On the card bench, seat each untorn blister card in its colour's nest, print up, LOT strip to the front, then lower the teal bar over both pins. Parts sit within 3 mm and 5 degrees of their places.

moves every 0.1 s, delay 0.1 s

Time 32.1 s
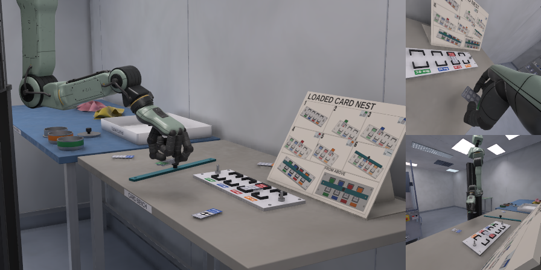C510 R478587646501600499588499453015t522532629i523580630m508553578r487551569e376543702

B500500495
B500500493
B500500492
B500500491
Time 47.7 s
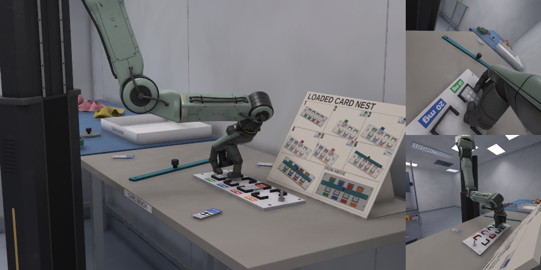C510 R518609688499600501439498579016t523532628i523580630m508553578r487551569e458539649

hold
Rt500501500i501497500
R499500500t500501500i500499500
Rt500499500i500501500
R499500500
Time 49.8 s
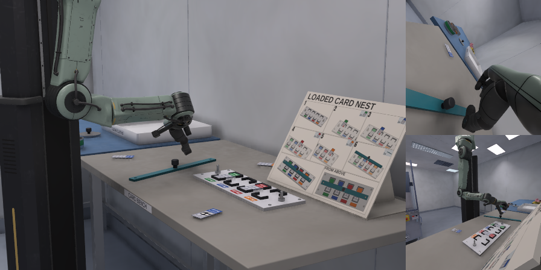C510 R481593732526585546464464586029t522523628i522590630m508553589r487548580e414541632

R467501530503505511500
R472500525499504511500
R476500521496504510500
R478500518494504508500
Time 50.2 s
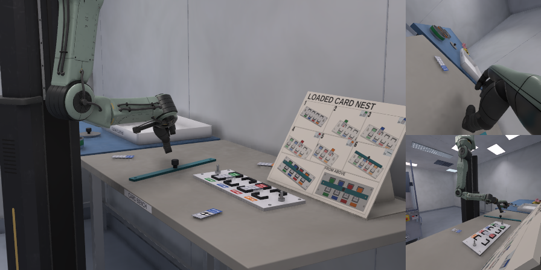C510 R466594746515589544478459589029t522523628i522590630m508553589r487548580e417541626

R480500516494503507500
R482499515494503507500
R482499515492503506500
R481500514491503505500
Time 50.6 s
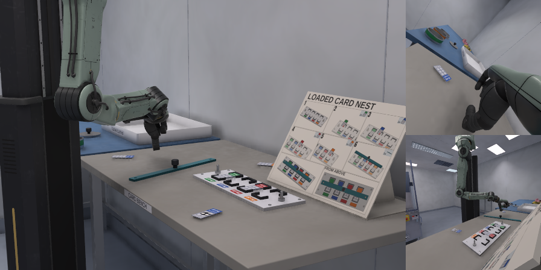C510 R457594752508594533487468594029t522523628i522590630m508553589r487548580e423542628

R480500515491504505500
R478500516490505505500
R476499517490505505500
R474499518489506504500
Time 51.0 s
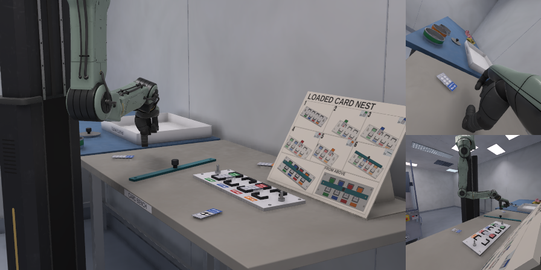C510 R447594758503598518495482598029t522523628i522590630m508553589r487548580e428543635

R470502520489507503500
R465505522490507503500
R467513520493507502500
R474521516496506501500
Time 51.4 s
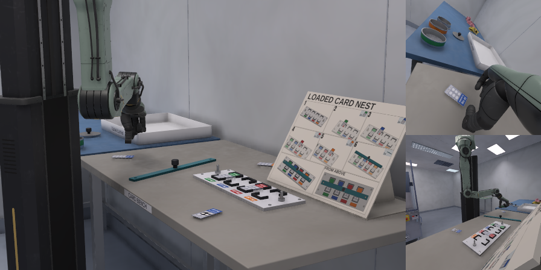C510 R433597766501600503507497600029t522523628i522590630m508553589r487548580e431543648

R484523509
R494519503
R499512500501500500500
hold
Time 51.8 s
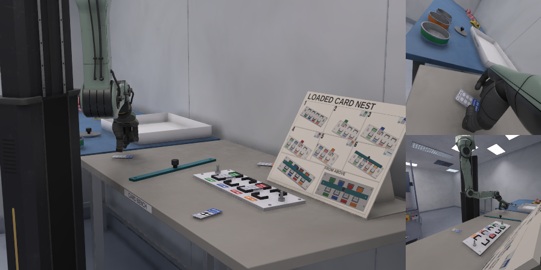C510 R429606769501600501509499600029t522523628i522590630m508553589r487548580e431543651

hold
hold
R501504500
R501508500
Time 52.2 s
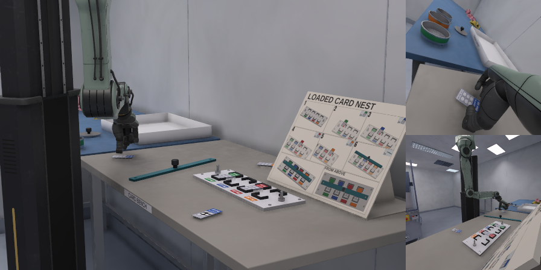C510 R429606769501600502509498600029t522523628i522590630m508553589r487548580e431543651

R501511500
R501512500
R501509500
R500506500
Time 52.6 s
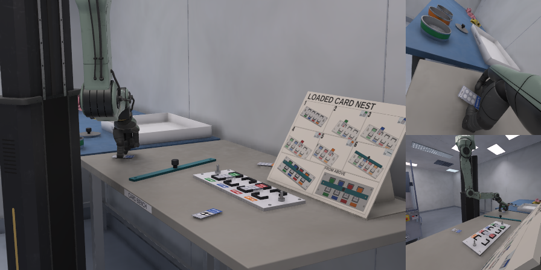C510 R429611769500600502509498600029t522523628i522590630m508553589r487548580e431543652

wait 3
R500501500
hold
hold
Rt500501500i500498500
Rt501504500i501495500
hold
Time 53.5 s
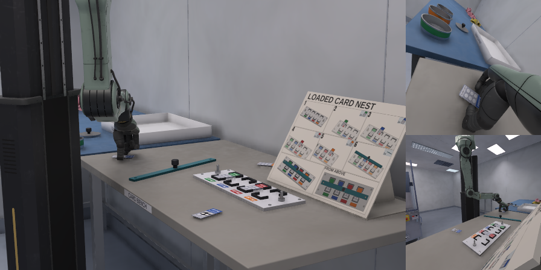C510 R429612769500600502510498600028t522524628i522589630m508553589r487548580e431543652

Rt500505500i500496500
Ri500496500
Ri500496501
Rt500502501i500496501
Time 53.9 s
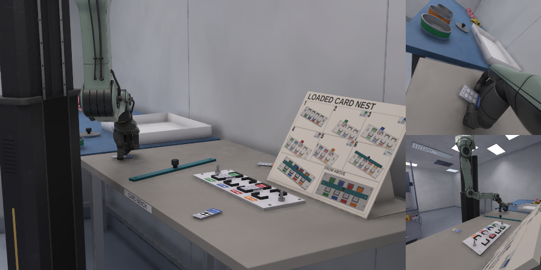C510 R429612769500600502509498600021t522528628i523583630m508553589r487548580e431543652

Rt500503500i500496500
Rt500499500i500499500
Rt500501499i500498499m500500499r500500499
Rt501502499i501497499m500499496r500500496
hold
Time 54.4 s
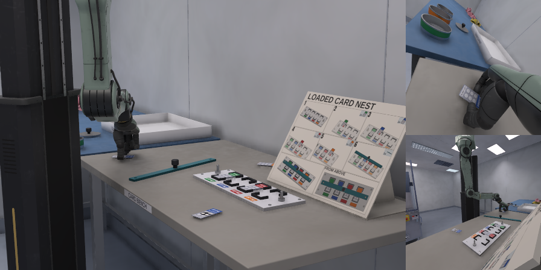C510 R429612769500600502509498600018t522529629i523580630m508553589r487548580e431543652

Rt500503499i500496499m500500496r500500496
Ri500496499m500500496r500500497
Rm500500496r500500497
R500500500t500501500m500500496r500500497
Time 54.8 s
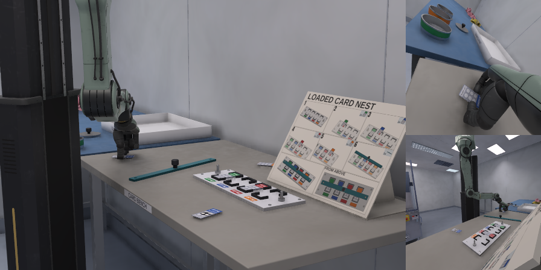C510 R429612769500600502509498600015t523532628i523579630m508552584r487549574e431543652

R501491499
R503479497m500501497r500501498
R512468488500498500500
R524466477500496500500
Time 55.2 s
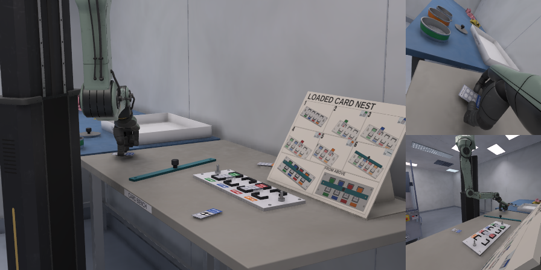C510 R430607768501600502510498600015t523532628i523579630m508553579r487549571e431543651

R534477466500494500500r499501498
R540489460499493500500
R541497460499493500500
R539500463499493500500
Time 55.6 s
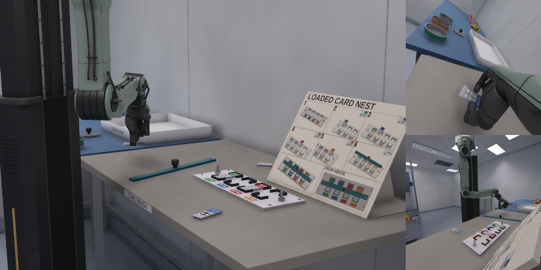C510 R446597753500600502500498600015t523532628i523579630m508553578r486550569e429543637

R537501464499494500500
R537501464499494500500
R536501464499494500500
R536500466499494499500
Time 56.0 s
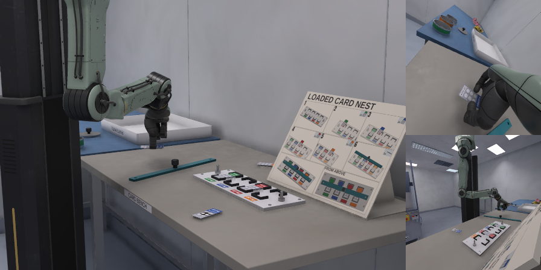C510 R462597737499600502490497599015t523532628i523579630m508553578r486550569e424542634

R536501466499494499500
R536501465499494500500
R536501464499493500500
R538501464498493499500
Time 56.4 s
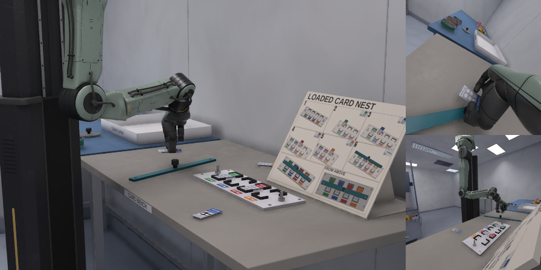C510 R478597722499600503481497598015t523532628i523579630m508553578r486550569e423543638

R540501462498493499500
R541500461499493500500
R542500459498493500500
R544500457498493500500
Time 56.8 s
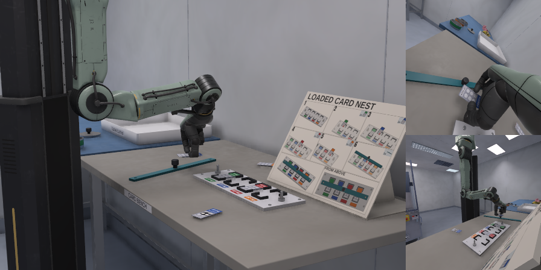C510 R495597705499600503470496595015t523532628i523579630m508553578r486550569e431543644

R545501457498492500500
R545501457498492500500
R545501457498492500500
R541504460499493500500
